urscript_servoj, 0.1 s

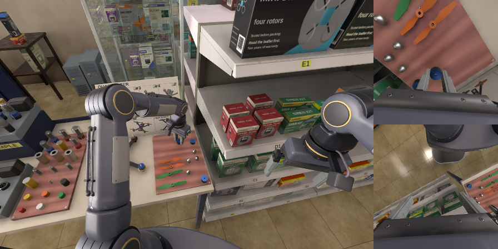R joints -18 -7 3 108 -18 87 23, 307 -206 305, 0 0 -100, 0 100 0, 110. L joints -1 49 5 81 -30 55 1, 556 176 43, 0 0 -100, 37 93 0, 27. Torso joints 542. Base. Camera 51 17 702, 68 16 -72, 23 -97 0
servoj([-0.3167, -0.1266, 0.0524, 1.8924, -0.3196, 1.5099, 0.4097]) # right
rq_move(0) # right
servoj([-0.0138, 0.8637, 0.0903, 1.4068, -0.5174, 0.9685, 0.0144]) # left
rq_move(193) # left
set_torso([0.542])
set_base([0.000, 0.000, 0.0000])

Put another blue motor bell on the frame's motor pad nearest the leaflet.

servoj([0.0653, 0.7853, 0.0969, 1.4221, -0.5061, 1.0018, -0.0903]) # left
rq_move(254) # left
set_base([0.000, 0.000, -0.0001])
